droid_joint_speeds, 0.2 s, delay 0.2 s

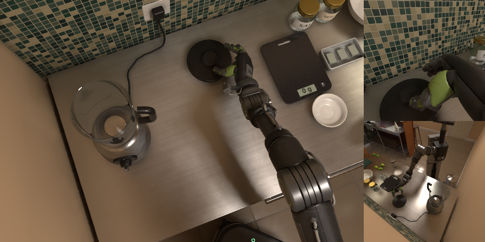R joints 136 29 -38 86 6 21 61, 511 -609 988, 75 -15 -65, -7 -99 14, 64, tips 16 10 113, 26 90 113, 7 90 114, -12 46 63, -26 44 58. Torso joints 774. Camera 452 -149 2039, 9 -21 -97, -91 -41 1

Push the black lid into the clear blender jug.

[-0.39, -0.04, 0.13, -0.35, 0.23, -0.10, 0.01, 0.23, 0.000, 0.000, 0.000, 0.000, 0.000, 0.000, 0.000, 0.000, 0.000, 0.000, 0.000, 0.000, 0.000, 0.000, 0.000, 0.000]
